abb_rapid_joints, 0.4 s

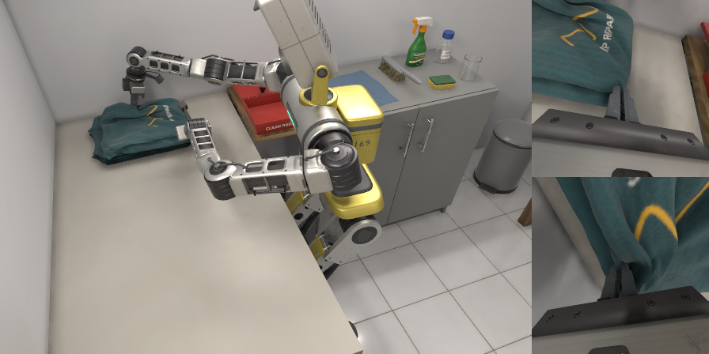R joints 71 42 -35 33 49 -83 -31, 594 -529 856, 27 -4 -96, -19 98 -10, 6. L joints 74 -16 -94 68 -109 33 5, 394 -322 850, 12 -78 -61, -99 -15 0, 3. Torso joints 335. Base. Camera 370 920 1748, -14 -72 -68, -98 20 -1
T_ROB_R: MoveAbsJ [70.5,41.8,-34.6,33.4,49.4,-83.1,-30.7], vmax, fine, tool0;
T_ROB_R: g_MoveTo 6.5;
T_ROB_L: MoveAbsJ [74.0,-15.5,-93.7,67.6,-109.1,32.6,5.4], vmax, fine, tool0;
T_ROB_L: g_MoveTo 3.5;
Set_torso [334.5];
Set_base [0.0,0.0,0.0];

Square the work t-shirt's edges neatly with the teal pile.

T_ROB_R: MoveAbsJ [69.6,42.1,-35.4,33.7,47.7,-80.0,-31.0], vmax, fine, tool0;
T_ROB_R: g_MoveTo 7.5;
T_ROB_L: MoveAbsJ [73.4,-18.4,-94.0,64.1,-110.6,32.5,7.7], vmax, fine, tool0;
T_ROB_L: g_MoveTo 1.2;
Set_base [-0.1,0.0,0.0];
